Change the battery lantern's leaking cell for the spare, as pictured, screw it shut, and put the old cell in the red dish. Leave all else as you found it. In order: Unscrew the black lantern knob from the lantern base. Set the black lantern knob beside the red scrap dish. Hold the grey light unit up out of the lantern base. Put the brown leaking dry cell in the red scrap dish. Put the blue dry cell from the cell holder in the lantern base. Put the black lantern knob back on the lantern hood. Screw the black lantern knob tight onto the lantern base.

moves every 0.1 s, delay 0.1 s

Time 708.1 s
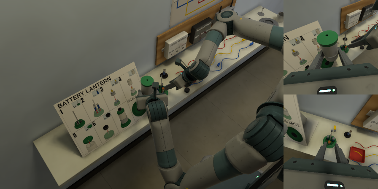C553 R530756459457582537566500575036e603691506 L502734433487558581599500516059e535758328

hold
hold
R501499500
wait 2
R498506502500501500497
R495514504500502500494e498506496
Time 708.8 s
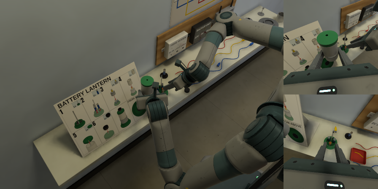C553 R529756459456582537566501575033e602691506 L502734433487557581599500516059e535758328

R492522505500504500500e497510494
R491525506501504500500
R492524507
R493520507
R495514506
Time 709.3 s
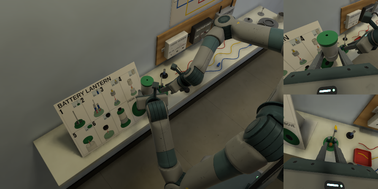C553 R526765462459582540569500572030e601696504 L502734433487558581599500516059e535757327

R497510504
hold
R500502501
hold
hold
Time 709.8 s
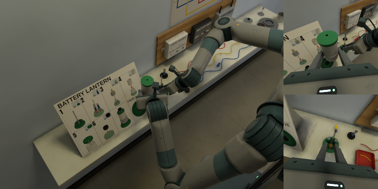C553 R524768463458582540569500572030e602697503 L502734433487557581599500516059e535757327

R501499500500500500477
hold
hold
hold
R501496500
R501490500
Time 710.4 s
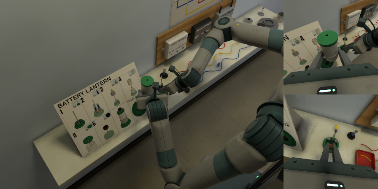C553 R524768463459582540569500572013e602697503 L502734433487558581599500516059e535757327

R502483499
R503476498
R507470497500499500500
R514463498500498500500e503478510
R525465506500494500500e518477522
